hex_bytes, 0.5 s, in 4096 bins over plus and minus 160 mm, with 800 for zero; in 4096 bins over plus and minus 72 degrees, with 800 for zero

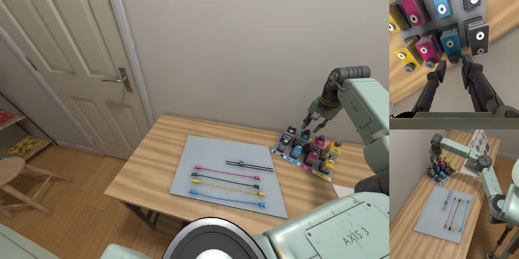R 538 397 447, 23 96 14, -56 1 83, 31. Base. Head 19 43. Camera 524, 0 68 73, 100 0 0

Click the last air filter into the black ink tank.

7D77FC794800800800BD9800800800800800
